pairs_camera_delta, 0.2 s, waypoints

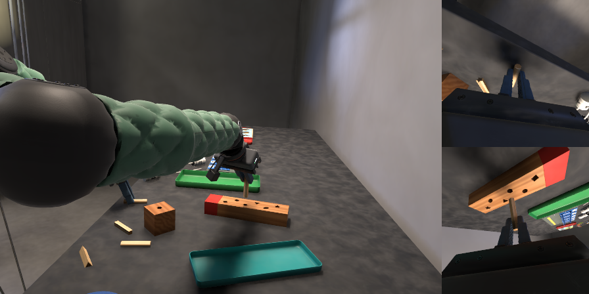R 73 88 926, 32 60 73, -85 -17 50, 11. L -279 159 1012, 31 91 28, -13 -25 96, 12. Camera 437, 4 -97 -25

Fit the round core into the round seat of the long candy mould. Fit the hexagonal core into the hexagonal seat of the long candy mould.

R: position x=+0 y=+9 z=+3 rotation rx=+0.1 ry=+0.0 rz=+0.0 grip=-11 | L: position x=+0 y=-1 z=+0 rotation rx=+0.2 ry=-0.1 rz=-0.2 grip=-12
